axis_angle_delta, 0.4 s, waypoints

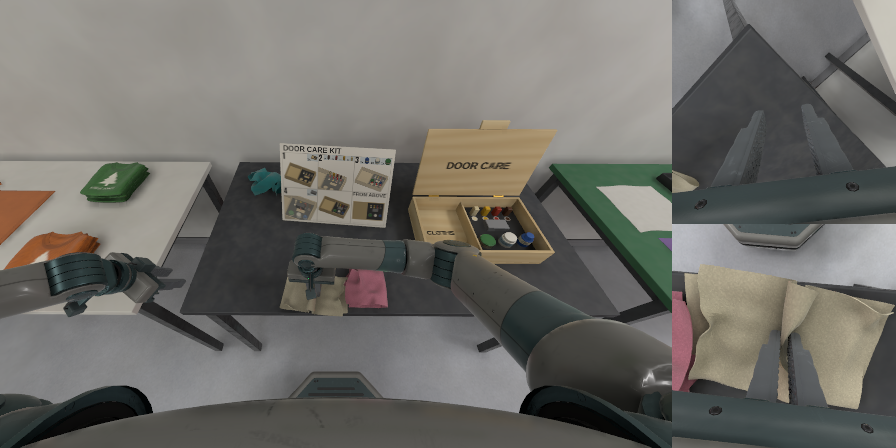R 436 70 14, 0 0 -100, 7 100 1, 10. L 425 464 141, 42 0 -91, 53 82 24, 42. Base. Head 0 52. Camera 129 4 770, 62 0 -79, 0 -100 0

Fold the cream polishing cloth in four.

right position: 0.0 -0.8 -0.4; rotation: -0.98 0.19 -0.07 0.3; gripper: 0.4
left position: 0.0 0.0 0.0
base: 0.0 0.0 0.0
